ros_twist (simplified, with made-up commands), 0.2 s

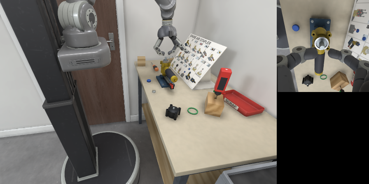R 535 121 1012, 7 -1 -100, 99 -11 7, 21, tips 0 -23 158, 30 125 157, 0 21 160, -30 125 157. Base. Camera 121 -681 1295, 22 81 -54, 96 -27 -1

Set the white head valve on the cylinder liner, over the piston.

twist: {linear: {x: 0.009, y: 0.022, z: 0.093}, angular: {x: -0.03, y: 0.02, z: 0.29}}
gripper: {position: 0.045}
thumb: {thumb_x: 0.000, thumb_y: -0.040, thumb_z: 0.000}
index: {index_x: 0.000, index_y: 0.000, index_z: 0.000}
middle: {middle_x: 0.000, middle_y: 0.045, middle_z: 0.000}
ring: {ring_x: 0.000, ring_y: 0.000, ring_z: 0.000}
cmd_vel: {linear: {x: 0.000, y: 0.000}, angular: {z: 0.00}}
